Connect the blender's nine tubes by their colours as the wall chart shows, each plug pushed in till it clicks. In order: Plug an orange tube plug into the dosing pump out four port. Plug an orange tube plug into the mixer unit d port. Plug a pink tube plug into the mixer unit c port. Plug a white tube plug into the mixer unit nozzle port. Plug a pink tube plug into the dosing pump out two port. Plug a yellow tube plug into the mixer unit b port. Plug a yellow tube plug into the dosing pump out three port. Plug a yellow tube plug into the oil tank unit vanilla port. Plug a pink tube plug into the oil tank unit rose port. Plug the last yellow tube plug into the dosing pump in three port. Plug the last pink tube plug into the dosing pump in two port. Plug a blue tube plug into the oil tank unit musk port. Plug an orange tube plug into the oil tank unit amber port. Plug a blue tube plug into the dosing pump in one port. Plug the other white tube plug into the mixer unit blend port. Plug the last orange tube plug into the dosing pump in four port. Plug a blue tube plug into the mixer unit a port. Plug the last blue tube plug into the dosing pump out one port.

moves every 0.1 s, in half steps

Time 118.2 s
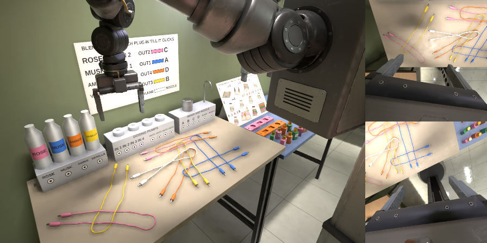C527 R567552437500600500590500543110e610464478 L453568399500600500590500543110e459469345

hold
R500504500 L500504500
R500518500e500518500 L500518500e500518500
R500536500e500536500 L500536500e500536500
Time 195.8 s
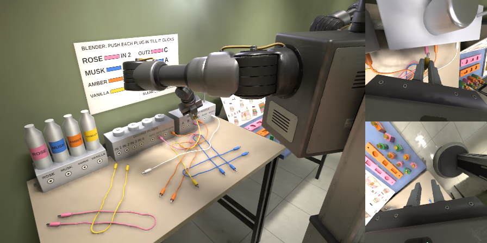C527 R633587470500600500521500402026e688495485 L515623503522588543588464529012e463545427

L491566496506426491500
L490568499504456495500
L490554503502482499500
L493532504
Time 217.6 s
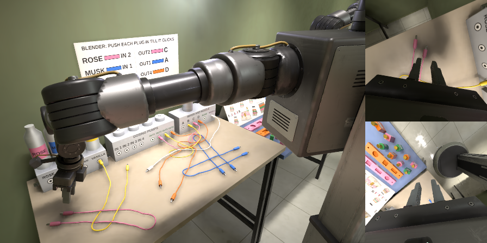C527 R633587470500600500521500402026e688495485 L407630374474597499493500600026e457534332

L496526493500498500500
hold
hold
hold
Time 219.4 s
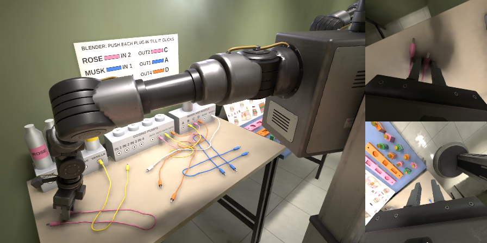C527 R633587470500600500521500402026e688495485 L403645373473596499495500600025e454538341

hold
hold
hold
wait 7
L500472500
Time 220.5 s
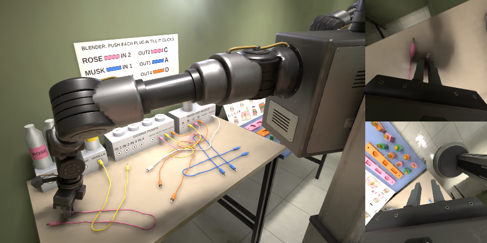C527 R633587470500600500521500402026e688495485 L403645373473596499495500600011e454538341

L497442502500506500500
L488416512500522500500
L476408522500542500500
L458426539500562500500
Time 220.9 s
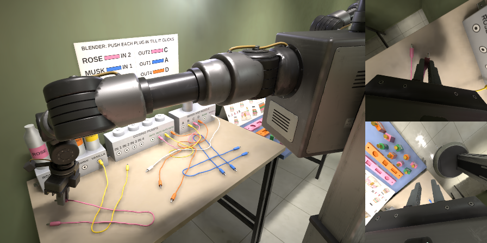C527 R633587470500600500521500402026e688495485 L400630376473596503510500599011e456534335

L443454556500576500500
L433484567500582500500
L433508567501580502500
L440536560499566503500
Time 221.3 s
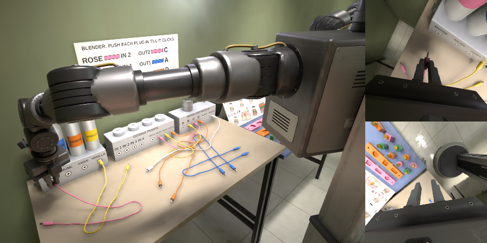C527 R633587470500600500521500402026e688495485 L388625388480596517561499579011e451533348

L449556552499550503500
L466554537499526503500
L480544521
L492526507501500502500
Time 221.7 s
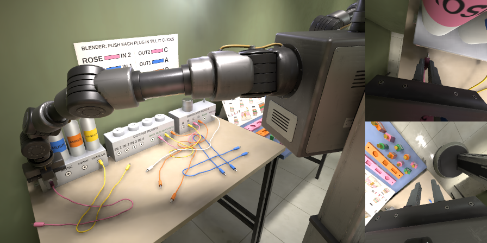C527 R633587470500600500521500402026e688495485 L380636397483596521578500563011e448538367

hold
hold
L501498502500500500500
L501500502
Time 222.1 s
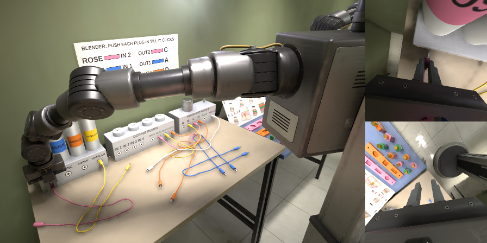C527 R633587470500600500521500402026e688495485 L380637397483596522578500563011e448539368

L499500503
L498500504
L494500509
L491500512
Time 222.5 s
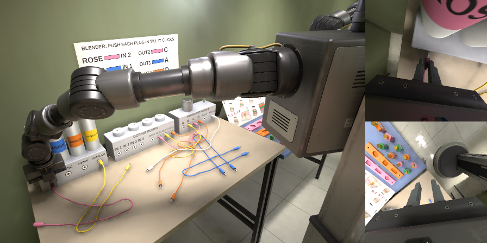C527 R633587470500600500521500402026e688495485 L379637398483596522578500563011e447540369

L488500514
L487500517
L485500521
L485500521
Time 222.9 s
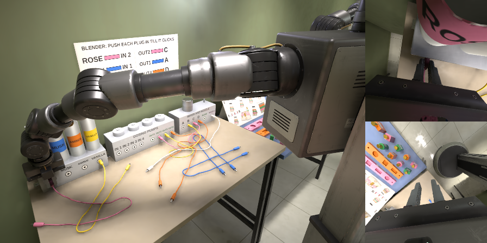C527 R633587470500600500521500402026e688495485 L377637400484596521578500563011e448542375

L485500521
L486502520
hold
hold
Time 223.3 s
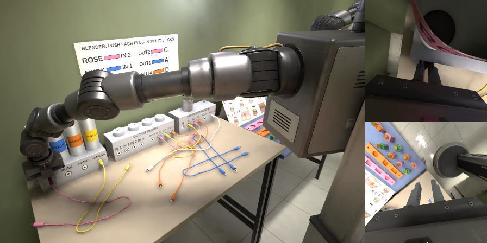C527 R634587469500600500521500402026e688495485 L376637401484597520578500563011e448544377

hold
L495502508502500503514
L501500502
L503502498
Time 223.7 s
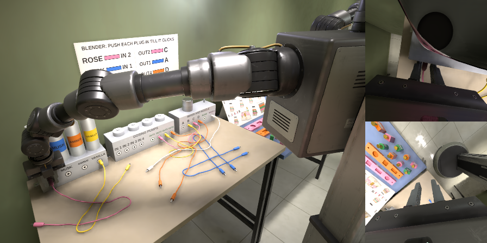C527 R633587470500600500521500402026e688495485 L376637402483596521578500562025e448543376

L504492491
L506464491
L518436491
R500500500 L550422505502504499500
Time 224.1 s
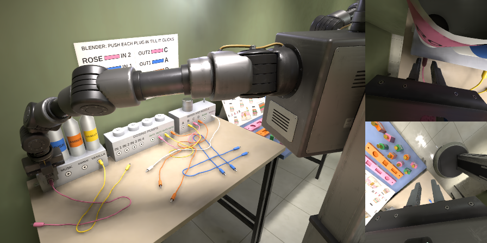C527 R633587470500600500521500402026e688495485 L378631400482596521578501563025e447538370

L583422522501514497500
L608442540499530498500
L621468553497542499500
R503500501 L626492562499550498500
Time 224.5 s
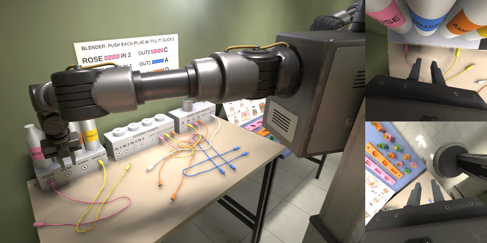C527 R633587470500600500521500402026e688495485 L398619407486596524588501548025e450534351

R501500502 L627504563498554497500
L626514562498556497500
L625520560499556498500
L618534555499556498500
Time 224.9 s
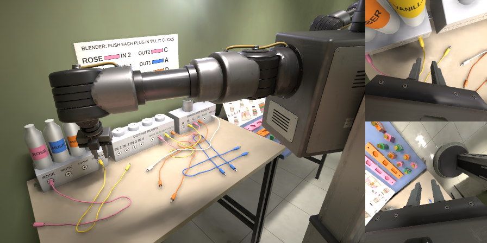C527 R633587470500600500521500402026e688495485 L424621420496597526599501511025e451533350

L603544550499552498500
L568552536499534498500
L532550522501516497500
L512532509
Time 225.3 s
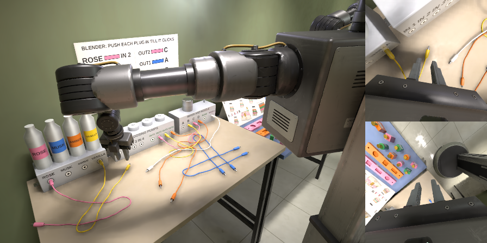C527 R633587470500600500521500402026e688495485 L438631427503597525599500485025e449534357

hold
hold
hold
hold
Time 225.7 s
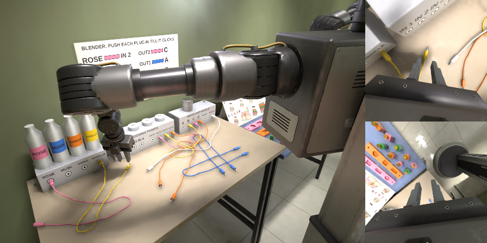C527 R633587470500600500521500402026e688495485 L439632428504597525599500485025e449534358

hold
hold
L498500501
hold
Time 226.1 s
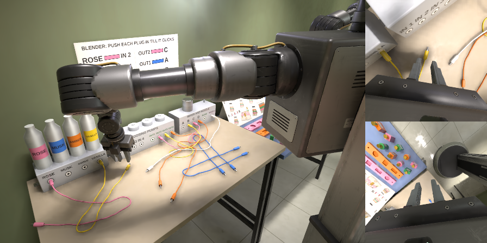C527 R633587470500600500521500402026e688495485 L439632428504597525599500485025e449534358

hold
hold
L501524506500502500500
L503548512500504500500
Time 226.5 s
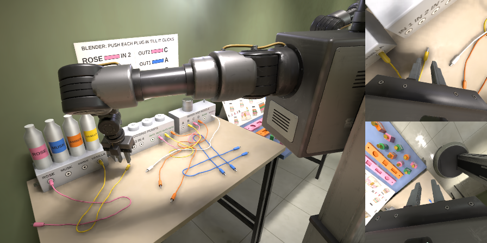C527 R633587470500600500521500402026e688495485 L439635429504597525599500484025e448534359

L504556514500504500500
L503548512
L502534508501502502500
L502522503
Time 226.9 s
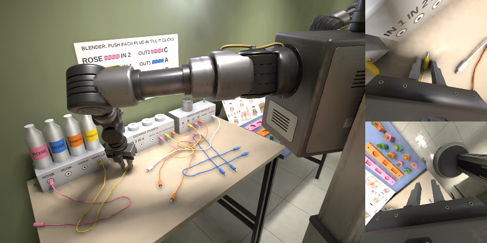C527 R633587470500600500521500402026e688495485 L439644431505597525598500482025e448537367

L501510502
hold
hold
L500500500500500500475
hold
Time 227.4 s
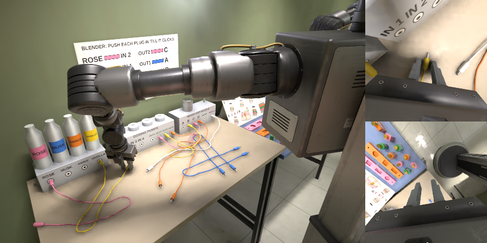C527 R633587470500600500521500402026e688495485 L439645431504597525598500482025e447537367

hold
hold
hold
hold
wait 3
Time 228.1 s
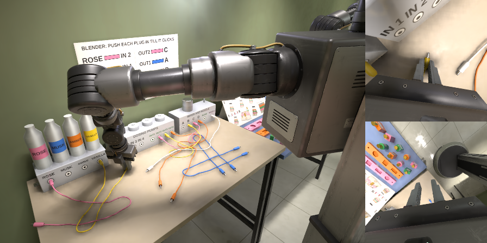C527 R633587470500600500521500402026e688495485 L439645431504597525598500482011e447537368

L501468502500498500500
L503436505500490500500
L513414518500468500500
L527410533500444500500
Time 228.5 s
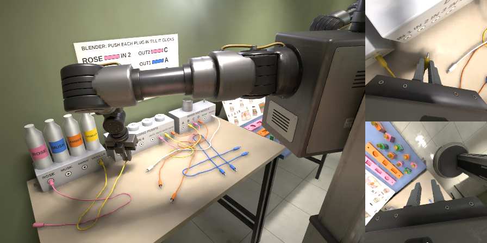C527 R633587470500600500521500402026e688495485 L441632434500596526600500497011e448535363

L538436552499424498500
L543470567499412498500e491500573
L534516571500416500500e493504605
L517546567500432500500e500506612
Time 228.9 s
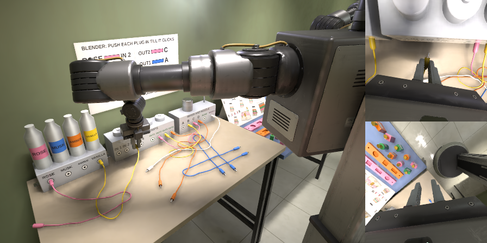C527 R633587470500600500521500402026e688495485 L448629446486597522585500552011e447534374

L503556547500458500500e503514582
L493548527
L494526509
L498508501
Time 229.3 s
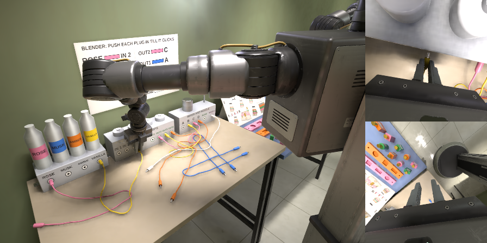C527 R633587470500600500521500402026e688495485 L448637452484597520578500563011e448537387

hold
hold
hold
hold
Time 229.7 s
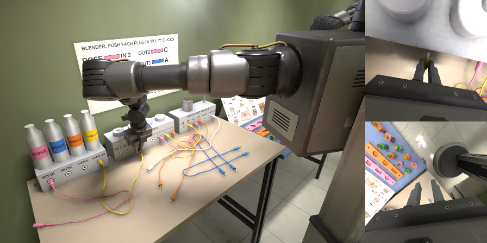C527 R633587470500600500521500402026e688495485 L448637452484597520578500562011e448537386

L497500502
L494500506
L491500512
L489500516
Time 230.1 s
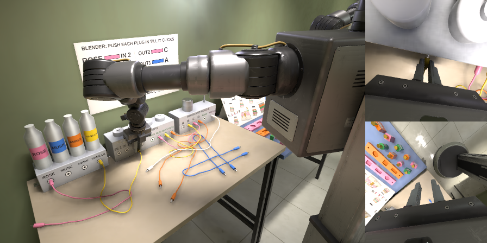C527 R633587470500600500521500402026e688495485 L447637453484597520578500562011e448537388

L487500517
L486500520
L485500521
L483500522
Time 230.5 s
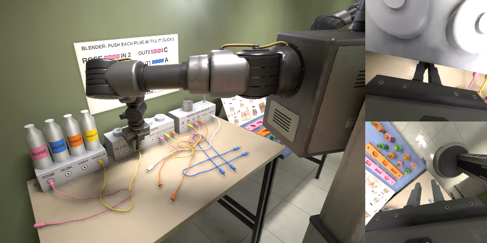C527 R634587469500600500521500402026e688495485 L445637455485597519578500562011e448538390

hold
L488500514
hold
hold
hold
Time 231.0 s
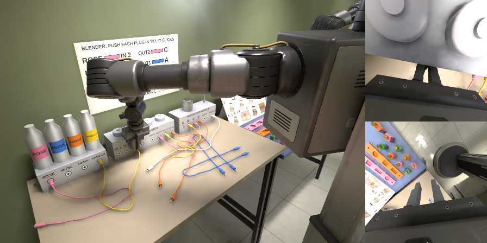C527 R634587469500600500521500402026e688495485 L444637455485597518578500562011e448538391

L495500508504498502514
L501500502
L500500500
L501496495
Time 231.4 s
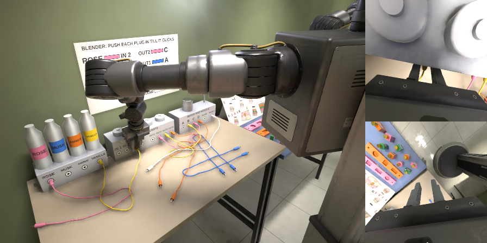C527 R633587470500600500521500402026e688495485 L444637456485597520578500563025e448538390

L503468489501498502500
L500440477501494502500
L483426449500482500500
L464428421497470499500
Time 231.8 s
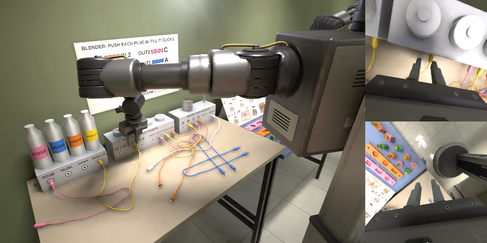C527 R633587470500600500521500402026e688495485 L443627451483597519574500567025e447535382

L447446401496464498500
L438468390498462497500
L432484384499462498500
L432492387499462498500
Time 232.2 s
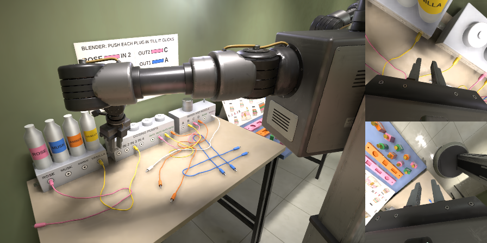C527 R633587470500600500521500402026e688495485 L429619426480597513551500586025e448533362

L432498387497464499500e518508421
L430502388497464499500e520512425
L430504388499466498500
L430506388499466498500
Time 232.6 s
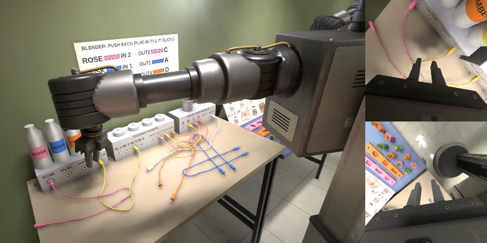C527 R633587470500600500521500402026e688495485 L415619403479598506528500596025e451535347

L429508386499466498500
L429508391499464498500
L429512391499464498500e510506478
L431518394499464498500
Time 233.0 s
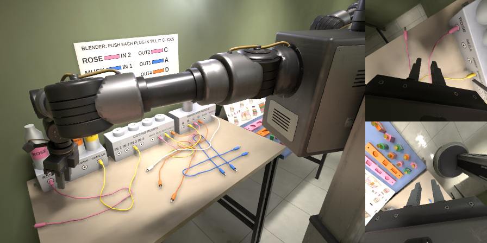C527 R633587470500600500521500402026e688495485 L400621380480598501503500600025e454535339

L434530399500464500500
L442540411500466500500
L458544439500478500500
L476540472
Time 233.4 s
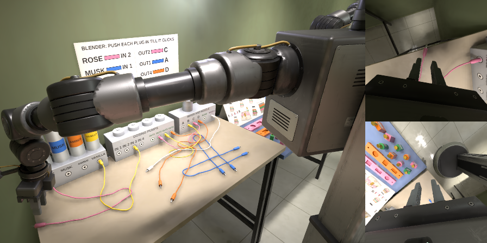C527 R633587470500600500521500402026e688495485 L390629365481598497484500599025e453536342

L490524492498498501500
L497508499
hold
hold
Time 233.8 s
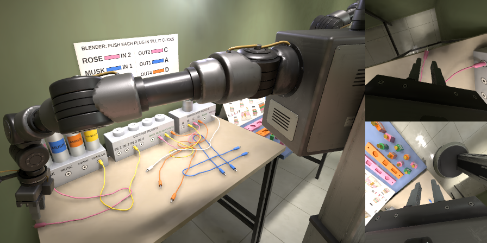C527 R633587470500600500521500402026e688495485 L389632363481598496483500598025e452537344

hold
L495526499500502500500
L492550498
L488556500
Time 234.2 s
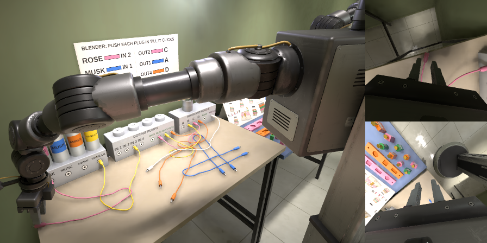C527 R633587470500600500521500402026e688495485 L387639363481598497483500599025e451538348

L488548500
L492534498
L498522497
L501512497
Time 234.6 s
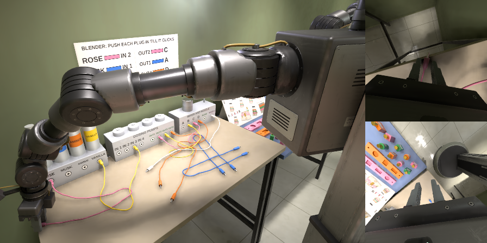C527 R633587470500600500521500402026e688495485 L386645363481598496483500599025e449537357

hold
hold
L500500500500500500474
hold
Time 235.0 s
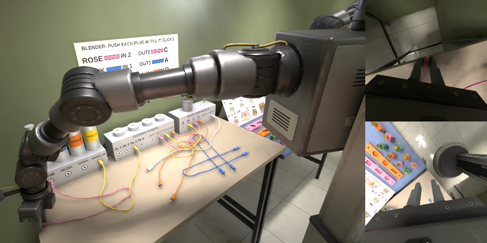C527 R633587470500600500521500402026e688495485 L386646363481598497484500599014e449537357

hold
L502498499
hold
hold
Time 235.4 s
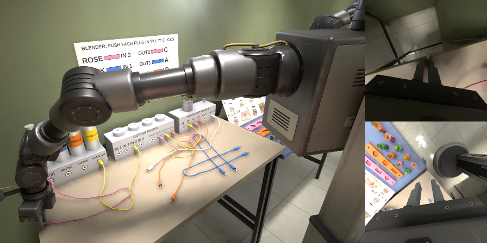C527 R633587470500600500521500402026e688495485 L386645363481598497483500599012e449537357

hold
L502468503
L506434510500504500500
L523408526502514499500
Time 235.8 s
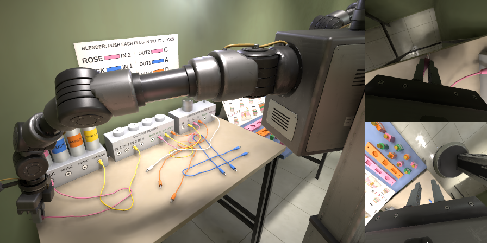C527 R633587470500600500521500402026e688495485 L387637364481598497485500599012e450536351

L540402546499526498500
L555414572499536498500
L566438593499542498500
L573462605500542500500
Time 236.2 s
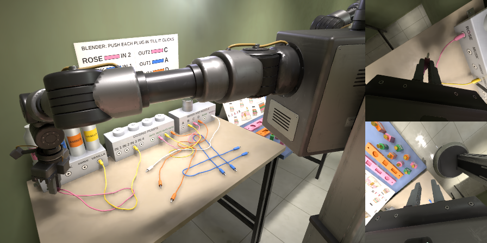C527 R633587470500600500521500402026e688495485 L399621380481598502511500599012e454532340

L578476609500540500500
L580486608499538498500
L582492609501540497500
L582496612501540497500
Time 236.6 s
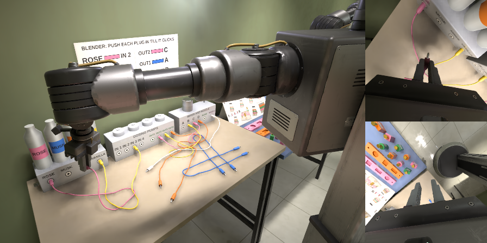C527 R633587470500600500521500402026e688495485 L415619402482598507538500592012e452531344

L582500612499538498500
L579504611500538500500
L577510608500538500500
L574518610502540499500
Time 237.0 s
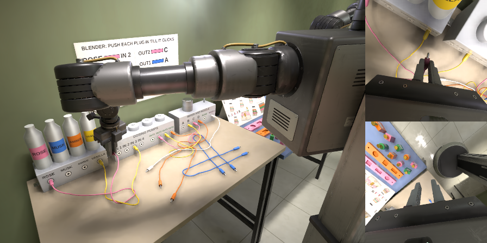C527 R633587470500600500521500402026e688495485 L431620425485598511562501578012e449532358

L570530607501538497500
L552552597499532498500
L533572581500526500500
L513570553500516500500
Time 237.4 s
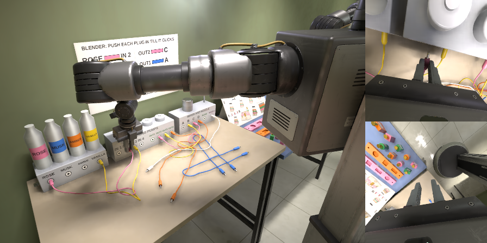C527 R633587470500600500521500402026e688495485 L441632444489598513578500563012e447536378

L499554526
L495528508
hold
hold
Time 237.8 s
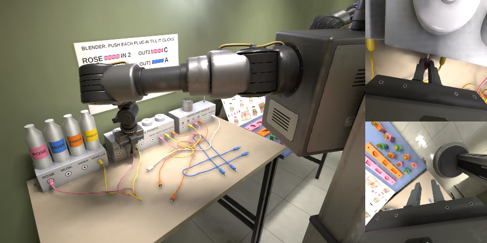C527 R633587470500600500521500402026e688495485 L440637445489598514578500562012e448539383

hold
hold
L497502502
L494502506
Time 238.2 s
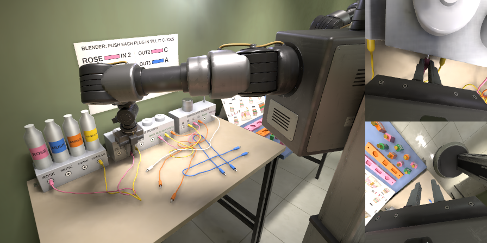C527 R633587470500600500521500402026e688495485 L440637446489598514578500562012e448539383

L490500511
L488498514
L487498517
L485500518
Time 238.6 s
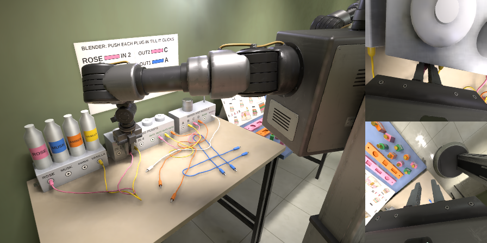C527 R633587470500600500521500402026e688495485 L438637448489599513578500562012e448539385

L485500521
L485500521
L484500519504498502500
hold
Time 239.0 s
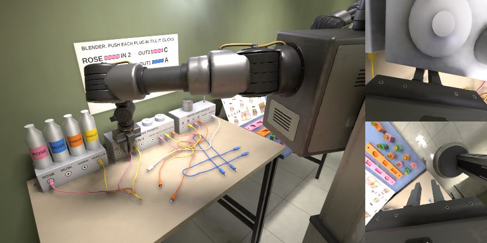C527 R634587469500600500521500402026e688495485 L437637449490599513578500562012e448540388

L489500513
hold
hold
L494500506504500502514
L500500500
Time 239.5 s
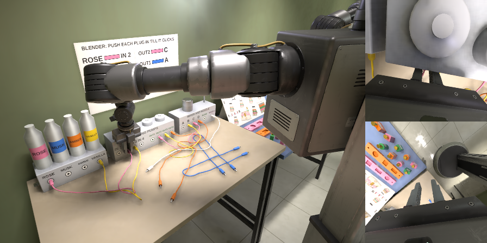C527 R633587470500600500521500402026e688495485 L437637450489598514578500562023e448540387

hold
L504494495
L513466494501504502500
L527438495501512502500
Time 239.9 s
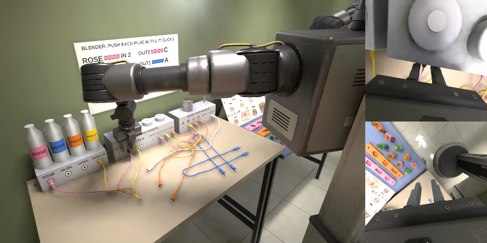C527 R633587470500600500521500402026e688495485 L439633449489598515579500561026e448539385

L560428499501534502500
L593432507503558501500
L619448512503572501500
L630466514503574501500
